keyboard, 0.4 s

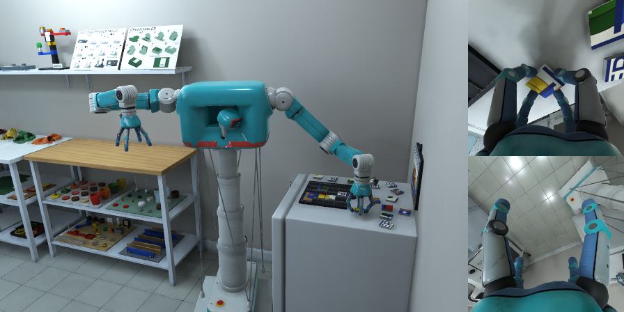R -449 422 1506, 0 100 0, 99 0 -14, 126, tips 0 -73 123, 72 0 123, 0 72 123, -72 0 123. L 506 727 1408, 0 100 -1, 97 0 -25, 40, tips 0 25 123, 27 0 123, 0 -28 123, -26 0 123. Base. Camera 756, -1 31 95, 100 4 0

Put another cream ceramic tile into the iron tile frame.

L> a44 r7 w45 e31 x15
